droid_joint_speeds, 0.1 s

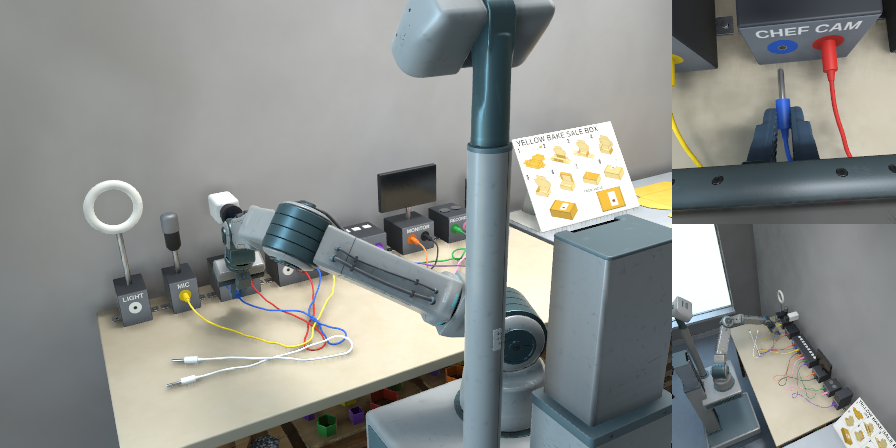R joints -68 59 -63 86 57 39 -5, 666 311 54, 51 0 -86, 1 -100 0, 12. Torso joints 420. Base. Camera -633 593 703, 86 -37 -35, -41 -91 -6

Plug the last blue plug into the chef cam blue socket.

[0.09, 0.03, 0.03, -0.08, 0.00, 0.02, -0.01, 1.00, 0.000, 0.000, 0.000, 0.00]
